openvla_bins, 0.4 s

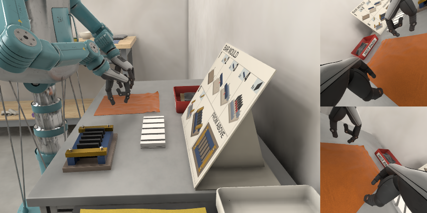R -156 -23 1067, 2 94 34, 92 -15 36, 20, tips 15 22 125, 15 71 125, 6 43 74. L -157 -96 1269, 3 94 34, -92 -10 38, 20, tips 15 -23 124, 15 -72 125, 7 -43 74. Base. Camera 383, -3 -94 -34

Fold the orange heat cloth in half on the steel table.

142 131 128 128 173 144 55 128 128 128 128 128 128 128 128 128 142 130 131 128 81 112 53 128 128 128 128 128 128 128 128 128 128 128 128
